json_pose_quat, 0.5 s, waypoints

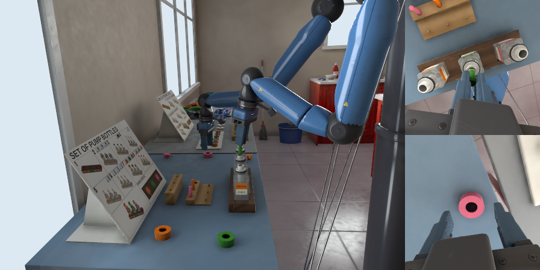R 572 -393 59, 0 0 -100, -26 -97 0, 66. L 410 2 196, 18 -10 -98, -50 -87 0, 11. Base. Camera 416 1052 499, 12 -96 -26, -99 -11 -5
{"right": {"position": [0.572, -0.393, 0.059], "rotation": [0.000, -0.992, 0.129, -0.002], "gripper": 0.066}, "left": {"position": [0.410, 0.002, 0.196], "rotation": [0.028, 0.961, -0.255, 0.100], "gripper": 0.011}, "base": [0.000, 0.000, 0.000]}

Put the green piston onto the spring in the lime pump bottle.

{"left": {"position": [0.410, 0.001, 0.190], "gripper": 0.000}}
